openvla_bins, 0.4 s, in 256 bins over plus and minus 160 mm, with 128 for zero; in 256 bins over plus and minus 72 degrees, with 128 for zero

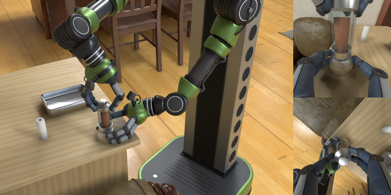R -123 25 1076, 0 83 56, -97 -13 18, 32, tips 0 -24 144, 12 24 146, -12 26 146. L -123 105 1137, -79 52 -33, -57 -40 72, 47, tips 0 32 145, 12 -30 146, -12 -35 145. Base. Camera 751, -1 -82 -57

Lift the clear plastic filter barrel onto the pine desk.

128 125 127 128 127 127 36 128 128 128 128 128 128 128 128 128 128 128 128 128 128 128 66 128 128 128 128 128 128 128 128 128 128 128 128
